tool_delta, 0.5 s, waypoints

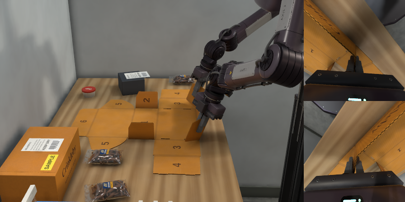R 181 657 1482, -33 94 3, -68 -21 -70, 8. L 158 656 1172, -33 94 2, 56 22 -80, 3. Base. Camera 1501, -1 42 91, 100 2 0

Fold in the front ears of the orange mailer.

R521536497499499374501 L524468501501501625506 B500500500
